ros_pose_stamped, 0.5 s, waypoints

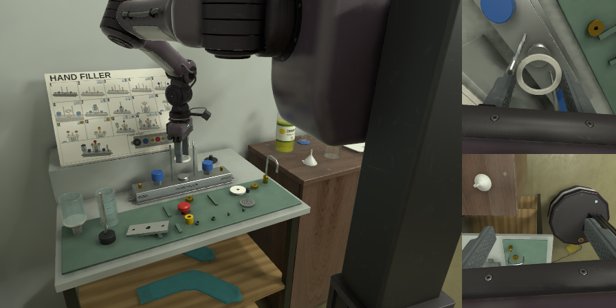R 420 -332 362, -1 0 -100, -96 -26 1, 110. L 556 243 125, -1 0 -100, -88 48 1, 55. Camera -404 382 531, 88 -28 -39, -31 -95 1
right_pose: {position: {x: 0.4204, y: -0.3319, z: 0.3625}, orientation: {x: 0.795, y: -0.607, z: -0.004, w: 0.001}}
right_gripper: {position: 0.1100}
left_pose: {position: {x: 0.5560, y: 0.2426, z: 0.1247}, orientation: {x: 0.508, y: -0.861, z: -0.003, w: 0.003}}
left_gripper: {position: 0.0546}

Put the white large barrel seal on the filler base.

right_pose: {position: {x: 0.4198, y: -0.3318, z: 0.3625}, orientation: {x: 0.795, y: -0.607, z: -0.004, w: 0.001}}
left_pose: {position: {x: 0.5561, y: 0.2428, z: 0.0703}, orientation: {x: 0.509, y: -0.861, z: -0.002, w: 0.001}}
left_gripper: {position: 0.0497}
